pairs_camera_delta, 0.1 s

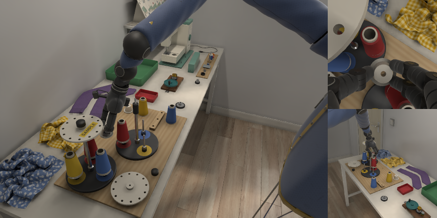R -227 73 901, -37 79 49, -17 -58 80, 23, tips 0 -24 176, 15 20 178, -15 23 178. Base. Camera 1503, 4 -81 -58

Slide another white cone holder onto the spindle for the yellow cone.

position x=+43 y=-9 z=-39 rotation rx=-0.1 ry=+7.1 rz=+3.8 grip=-15 thumb thumb_x=+0 thumb_y=+10 thumb_z=-3 index index_x=+0 index_y=-5 index_z=-1 middle middle_x=+0 middle_y=-8 middle_z=-2 | base forward=+0 left=+0 turn_left=+0.0
